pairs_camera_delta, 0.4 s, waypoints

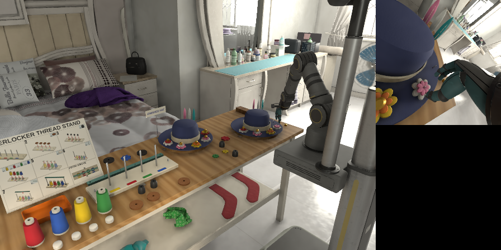R 569 -34 1778, 2 92 40, 10 -40 91, 40, tips 13 13 104, 20 66 105, 5 66 105. Base. Camera 784, -2 -91 -40

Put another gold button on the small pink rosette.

position x=+60 y=-25 z=+54 rotation rx=-0.1 ry=-0.6 rz=-0.3 grip=-11 thumb thumb_x=+0 thumb_y=+8 thumb_z=+0 index index_x=+0 index_y=-6 index_z=+0 middle middle_x=+0 middle_y=-5 middle_z=-1
